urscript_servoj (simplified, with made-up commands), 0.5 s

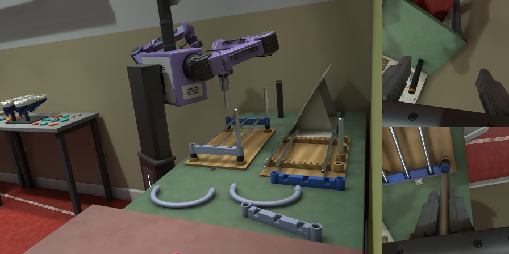R joints 104 31 87 126 -44 -105 97, 330 -34 239, 0 0 -100, -50 86 0, 16. L joints 149 81 60 126 -38 -103 43, 424 276 371, 32 -22 -92, 56 83 0, 94. Torso joints 831. Base. Camera -748 -1447 543, 49 83 -27, 84 -54 -12
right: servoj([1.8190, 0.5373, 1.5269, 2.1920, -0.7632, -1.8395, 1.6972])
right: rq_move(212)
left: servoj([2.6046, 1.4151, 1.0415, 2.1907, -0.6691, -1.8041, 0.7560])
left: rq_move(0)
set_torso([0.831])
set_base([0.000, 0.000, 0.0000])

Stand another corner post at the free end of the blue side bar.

right: servoj([1.7653, 0.5351, 1.4849, 2.1989, -0.8612, -1.7955, 1.6824])
right: rq_move(255)
left: servoj([2.6041, 1.4146, 1.0413, 2.1900, -0.6694, -1.8032, 0.7554])
set_base([0.000, 0.000, 0.0002])
